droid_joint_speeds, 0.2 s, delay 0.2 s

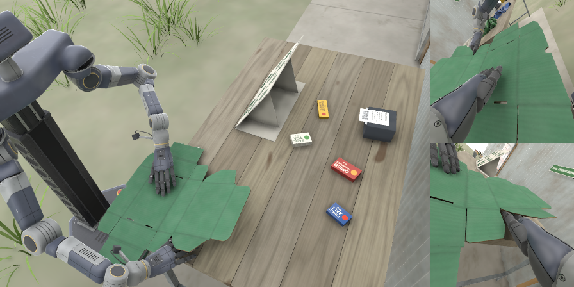R joints 27 51 -40 40 86 -66 -80, 643 -164 803, 15 30 -94, 44 84 33, 29, tips 52 104 76, 27 144 97, 4 153 102, -17 145 98, -40 121 88. L joints 71 54 -107 105 69 -45 -27, 418 117 798, 6 -9 -99, -50 86 -11, 32, tips 55 -104 74, 27 -145 95, 5 -157 97, -17 -147 94, -40 -121 87. Torso joints 551. Base. Camera 1052 -436 1922, -35 54 -76, 89 45 -9

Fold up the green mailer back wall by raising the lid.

[-0.01, 0.20, -0.16, -0.21, 0.35, -0.39, -0.31, 0.69, 0.007, 0.000, -0.008, 0.000, 0.000, 0.000, 0.000, 0.000, 0.000, 0.000, 0.000, 0.000, 0.000, 0.000, 0.000, 0.00, 0.00, 0.00, 0.00, 0.00, 0.00, 0.00, 0.69, 0.000, 0.000, 0.000, 0.000, 0.000, 0.000, -0.004, 0.003, 0.006, -0.004, -0.002, 0.001, 0.000, 0.000, 0.000, 0.001, 0.000, 0.000, 0.00]
